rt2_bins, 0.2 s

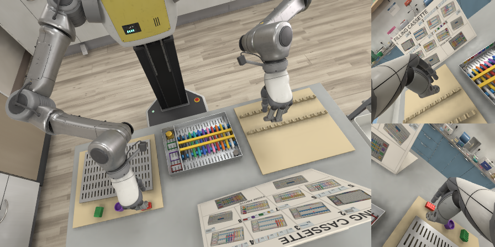R 738 -127 69, -4 0 -100, 100 4 -4, 17, tips 15 27 134, 16 74 136, 7 47 80, -11 43 71. L 593 343 152, 1 -1 -100, -100 1 -1, 15, tips 16 -35 135, 26 -66 136, 7 -67 136, -11 -44 71. Base. Camera 882 85 721, -50 -2 -87, 21 97 -15

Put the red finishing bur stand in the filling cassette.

0 143 121 127 128 125 128 212 128 128 128 128 128 128 128 128 128 128 128 128 128 128 128 128 128 128 217 128 128 128 128 128 128 128 128 128 128 128 128 128 128 128
